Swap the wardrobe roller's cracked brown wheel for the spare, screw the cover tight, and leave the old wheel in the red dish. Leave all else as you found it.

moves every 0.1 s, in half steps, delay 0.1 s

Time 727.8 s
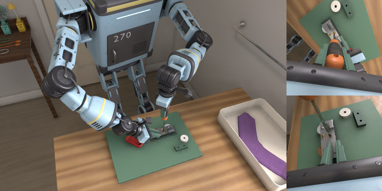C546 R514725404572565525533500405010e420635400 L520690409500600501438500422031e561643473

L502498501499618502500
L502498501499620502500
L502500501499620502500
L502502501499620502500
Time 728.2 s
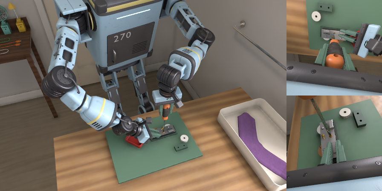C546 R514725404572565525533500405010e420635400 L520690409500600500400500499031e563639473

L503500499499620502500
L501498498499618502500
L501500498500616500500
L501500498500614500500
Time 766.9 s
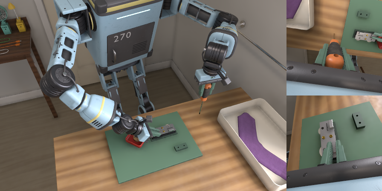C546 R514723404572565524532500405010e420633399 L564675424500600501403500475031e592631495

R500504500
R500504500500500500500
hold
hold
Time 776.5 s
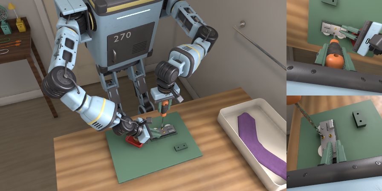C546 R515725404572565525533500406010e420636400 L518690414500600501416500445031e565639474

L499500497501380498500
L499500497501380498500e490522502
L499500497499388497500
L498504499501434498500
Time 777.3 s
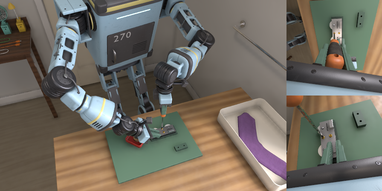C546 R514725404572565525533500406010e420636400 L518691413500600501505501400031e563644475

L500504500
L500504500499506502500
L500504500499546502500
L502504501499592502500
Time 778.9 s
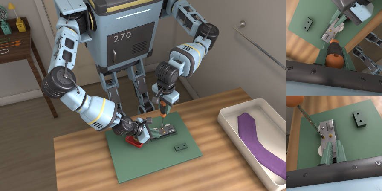C546 R514725404572565525533500406010e420636400 L519691413500600501447499585031e567634474

L501504498499620502500
L501504498499620502500
L499502497499620502500
L499502497499620502500
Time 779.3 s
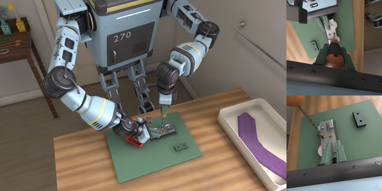C546 R514725404572565525533500406010e420636400 L519691413500600501522499598031e567632473

L499502497499620502500
L499502497499618502500
L498502499499618502500
L498500499499614502500
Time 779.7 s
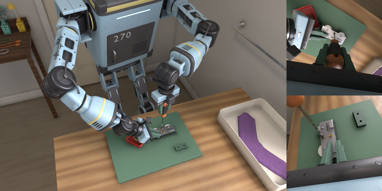C546 R514725404572565525533500406010e420636400 L519691413500600501594500535031e566630473

L498498499499576502500
L500494500500524500500
L500494500498460499500
L502496501498408499500
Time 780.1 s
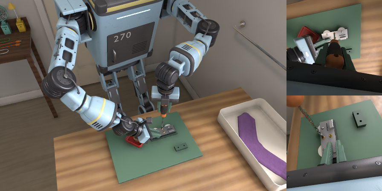C546 R514725404572565525533500406010e420636400 L519690413500600501600500496031e566629473

L502500501501386498500
L503500499501384498500
L502500501501386498500
L501500503500386500500
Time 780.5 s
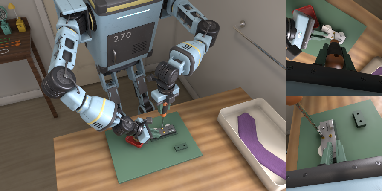C546 R514725404572565525533500406010e420636400 L519690413500600501570499571031e566631473

L501500503498386499500
L501500503499386497500
L499500502501386498500
L499500502501386498500
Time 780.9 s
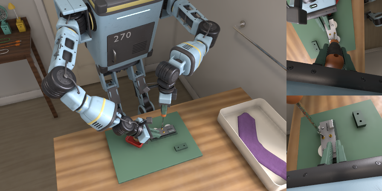C546 R515725404572565525533500406010e420636400 L519690413500600500493500600031e567632474

L499500502501386498500e499518502
L499500502500386500500
L497502501499386497500
L497500501499386497500
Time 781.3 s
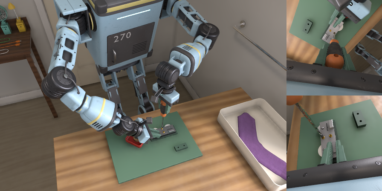C546 R514725404572565525533500406010e420636400 L519690414500600501420499561031e567635474

L497500501501384498500
L500500500501382498500
L498500499501382498500
L498500499499380497500
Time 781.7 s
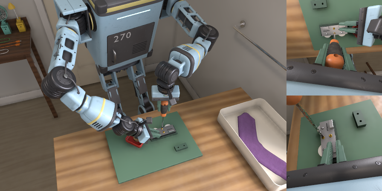C546 R514725404572565525533500406010e420636400 L519690414500600501401500489031e566637474

L498500499499378497500
L498500499501380498500
L498500499501380498500
L498500499501380498500
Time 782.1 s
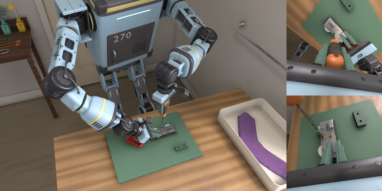C546 R514725404572565525533500406010e420636400 L518690413500600501447501415031e565640474

L499502497498402499500
L498506499500458500500
L500506500500500500500
hold
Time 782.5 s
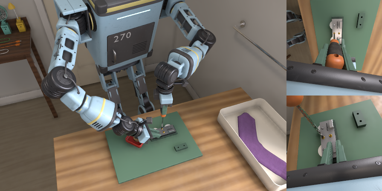C546 R515725404572565525533500406010e420636400 L518691413500600501507501400031e564642474

hold
L500504500499550502500
L501504503499600502500
L501504503499618502500
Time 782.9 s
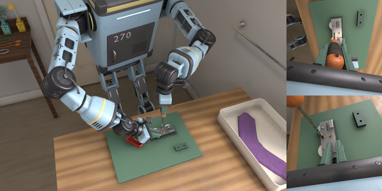C546 R514725404572565525533500406010e420636400 L518691413500600501491501400031e564642474

L501504503499620502500
L502504501499620502500
L502504501499620502500
L502504501499620502500
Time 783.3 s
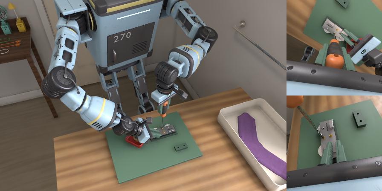C546 R514725404572565525533500406010e420636400 L518691414500600500418500443031e566639474

L502504501499620502500
L503504499501620503500
L503504499501620503500
L503504499499620502500
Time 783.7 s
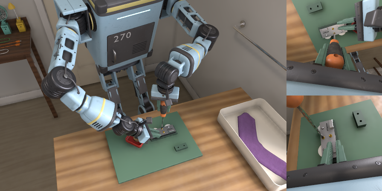C546 R514725404572565525533500406010e420636400 L519691414500600501404500527031e566636474

L503504499499620502500
L503504499499620502500
L501504498499620502500
L501504498499620502500
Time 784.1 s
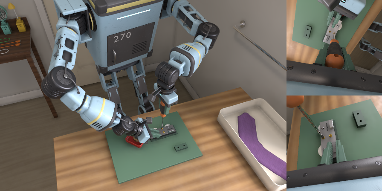C546 R514725404572565525533500406010e420636400 L519691413500600501460499592031e567633474

L501504498499620502500
L501502498499620502500
L499502497499620502500
L499502497499620502500
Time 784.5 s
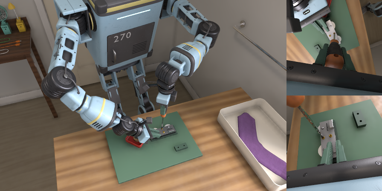C546 R514725404572565525533500406010e420636400 L519691413500600500544500590031e567632473

L499502497499620502500
L499502497499618502500
L498500499500610500500
L498498499500570500500
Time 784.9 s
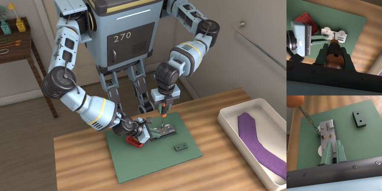C546 R514725404572565525533500406010e420636400 L519691413500600501599500512031e566630473

L500494500500518500500
L500494500498454499500
L502496501498404499500
L502500501501386498500
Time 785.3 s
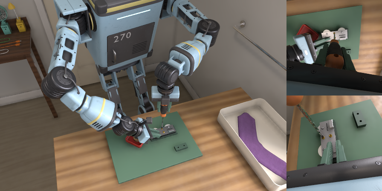C546 R514725404572565525533500406010e420636400 L518690413500600500599500516031e567630473

L502500501501386498500
L502500501500386500500
L502500501500386500500
L501500503501386498500
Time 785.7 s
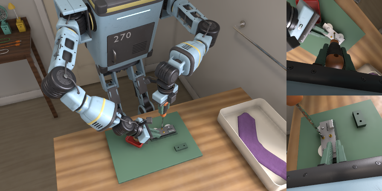C546 R514725404572565525533500406010e420636400 L519690413500600501552500585031e567631473

L501500503499386497500
L499500502499386497500
L499500502501384498500
L499500502501384498500e497516503
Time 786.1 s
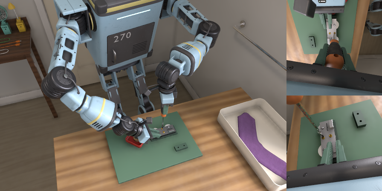C546 R514725404572565525533500406010e420636400 L519690413500600500481500598031e567632473

L499500502500386500500
L497500503499386497500
L497502501499386497500
L497500501501386498500
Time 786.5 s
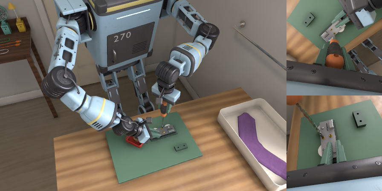C546 R515725404572565525533500406010e420636400 L519690414500600500408500540031e566635474

L500500500501382498500
L498500499501380498500
L496500500499380497500
L498500499499380497500
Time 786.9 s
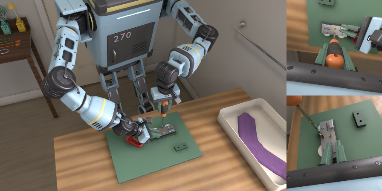C546 R515725404572565525533500406010e420636400 L518690414500600501406500466031e566637474

L498500499501380498500
L499500497500380500500
L499500497499380497500
L500502500501406498500
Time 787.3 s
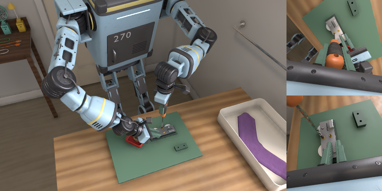C546 R514725404572565525533500406010e420636400 L518690413500600500468500405031e565640474

L498506499500462500500
L500506500500502500500
hold
hold
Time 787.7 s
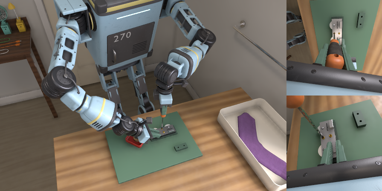C546 R514725404572565525533500406010e420636400 L518691413500600500506500400031e564642474

L500504500500550500500
L501504503501600503500
L501504503501618503500
L501504503499620502500
